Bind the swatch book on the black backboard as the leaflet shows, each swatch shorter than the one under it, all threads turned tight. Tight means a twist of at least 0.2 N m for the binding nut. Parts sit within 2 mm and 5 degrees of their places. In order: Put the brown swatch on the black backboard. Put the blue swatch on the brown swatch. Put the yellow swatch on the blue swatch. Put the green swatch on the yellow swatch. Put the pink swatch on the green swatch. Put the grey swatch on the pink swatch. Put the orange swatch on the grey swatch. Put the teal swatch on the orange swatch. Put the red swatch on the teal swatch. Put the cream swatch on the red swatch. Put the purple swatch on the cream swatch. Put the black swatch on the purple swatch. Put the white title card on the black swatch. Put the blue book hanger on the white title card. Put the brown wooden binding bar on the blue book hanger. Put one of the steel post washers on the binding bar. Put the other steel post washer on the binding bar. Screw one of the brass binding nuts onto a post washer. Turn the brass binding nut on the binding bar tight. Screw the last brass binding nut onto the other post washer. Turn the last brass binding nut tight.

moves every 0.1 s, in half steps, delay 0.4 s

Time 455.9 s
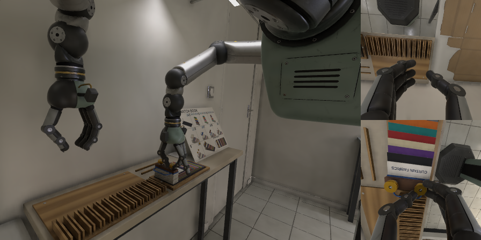C508 R492561410500600500589500453013t500484644i523513645m500515646r477582644e539449451 L435527353501600500438501422021t500520644i523481647m500481647r477482646e451432285

R504498502
R504498502t500499500m500500499
R504498502i500500499m500500499
Rt500497500i500502500m500502500
Rt500493500i500508500m500506500r500507496
Rt500491500i500509500m500507500r500512493
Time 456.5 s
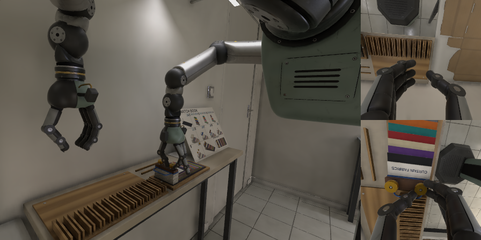C508 R492561410500600500588500453017t500482644i523515646m500517646r477582644e539449451 L435527353501600500438501422021t500520644i523481647m500481647r477482646e451432285

Rt500494500i500507500r500512492
Ri500503501m500502501r500510493
Rr500508494
R503496501t500499501i500502501m500501501r500508493
R503484501m500501500r500506495
R503470501
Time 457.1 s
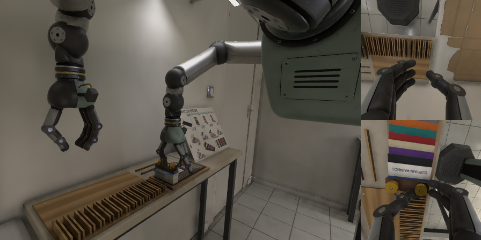C508 R492561411500600500588500453032t500474644i523523646m500524646r477592637e539449451 L435527353501600500438501422021t500520644i523481647m500481647r477482646e451432285

R504466499r500504496
R502466499r500502498
R502478499
R503492501r500503497
hold
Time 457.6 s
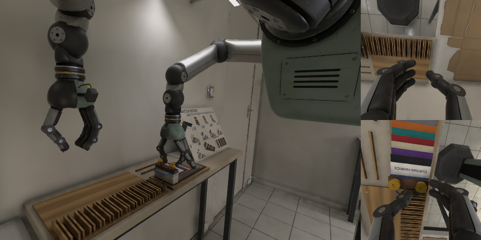C508 R492557411500600500588500453034t500473645i523525647m500525647r477601631e539447452 L435527353501600500438501422021t500520644i523481647m500481647r477482646e451432285

hold
hold
hold
R504500499
hold
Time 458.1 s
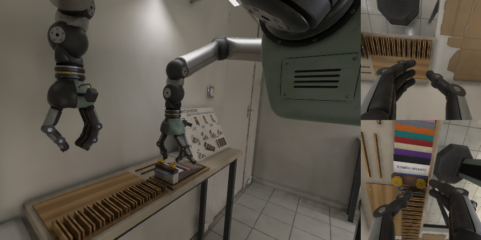C508 R492553411500600500588500453034t500473645i523525647m500525647r477600631e540444452 L435527353501600500438501422021t500520644i523481647m500481647r477482646e451432285

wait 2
R504482502t500497500i500503500m500503500
R509462503t500494500i500506500m500506500
R527444511t500490500i500509500m500509500
R546436522t500488500i500511500m500511500e543452531
R566434533t500487500i500512500m500512500e560448542
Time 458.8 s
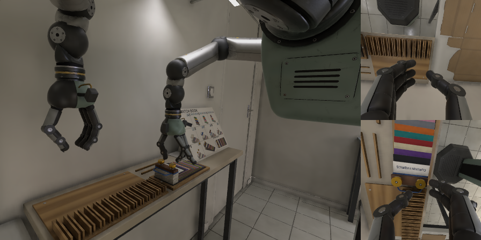C508 R492553410500600500588500453034t500473645i523525647m500525647r477600631e540444452 L435527353501600500438501422021t500520644i523481647m500481647r477482646e451432285

R576440538i500510500m500510500e569456545
R580442540
R577444540
R562456531
R542468520
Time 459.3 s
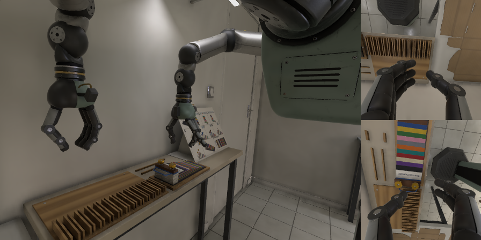C508 R503538416500600500588500453061t500460645i523539647m500539647r477600631e550433459 L435527353501600500438501422021t500520644i523481647m500481647r477482646e451432285

R521484510
hold
R503500501
hold
hold
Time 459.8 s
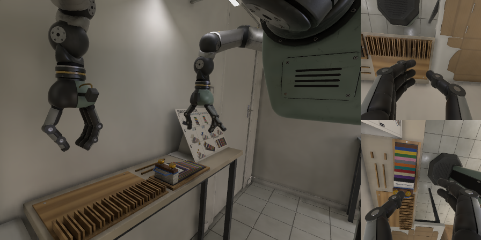C508 R519526424500600500588500453069t500456645i523543647m500543647r477600631e569425469 L435527353501600500438501422021t500520644i523481647m500481647r477482646e451432285

hold
hold
hold
hold
hold
